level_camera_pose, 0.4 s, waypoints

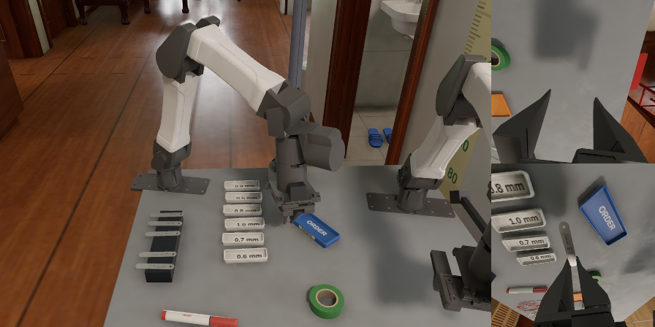R 86 561 628, 5 97 -23, 99 -2 14, 12. L 343 522 420, -2 100 3, 98 2 -18, 75. Camera 1431, 0 56 83, 100 0 0
R521640407505597477599498514012 L586630355498600503598502482075

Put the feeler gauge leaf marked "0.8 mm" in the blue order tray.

R537643409513597477586500550002
